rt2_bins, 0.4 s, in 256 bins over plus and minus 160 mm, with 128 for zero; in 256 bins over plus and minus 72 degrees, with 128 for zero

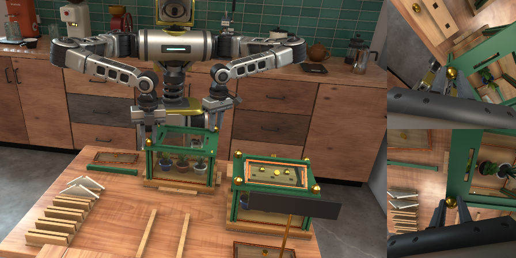R 406 -115 191, 0 0 -100, -9 100 0, 24. L 320 137 191, 0 0 -100, 47 -89 0, 23. Base. Camera 1378 -117 735, -88 14 -46, 14 99 5

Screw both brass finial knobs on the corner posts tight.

0 128 128 128 128 128 44 254 128 128 128 128 128 44 255 128 128 128
